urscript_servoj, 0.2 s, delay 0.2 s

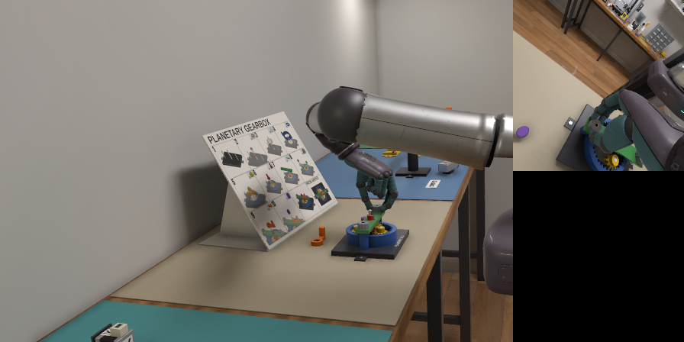R joints -19 76 -79 77 40 96 113, 472 -221 75, 2 -2 -100, -98 -20 -1, 17, tips 15 30 124, 24 62 126, 6 62 125, -10 43 56, -22 42 51. Torso joints 683. Camera -90 1127 467, 54 -82 -20, -84 -53 -8
servoj([-0.3237, 1.3316, -1.3784, 1.3482, 0.7030, 1.6747, 1.9768])
rq_move(211)
set_thumb([0.015, 0.030, 0.124])
set_index([0.024, 0.062, 0.126])
set_middle([0.006, 0.062, 0.125])
set_ring([-0.010, 0.043, 0.056])
set_little([-0.022, 0.042, 0.051])
set_torso([0.683])

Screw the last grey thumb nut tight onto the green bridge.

servoj([-0.2387, 1.3459, -1.3727, 1.2641, 0.7680, 1.8293, 2.1636])
rq_move(250)
set_thumb([0.019, 0.042, 0.121])
set_index([0.023, 0.055, 0.123])
set_middle([0.006, 0.057, 0.123])
set_ring([-0.011, 0.043, 0.055])
set_little([-0.021, 0.041, 0.051])
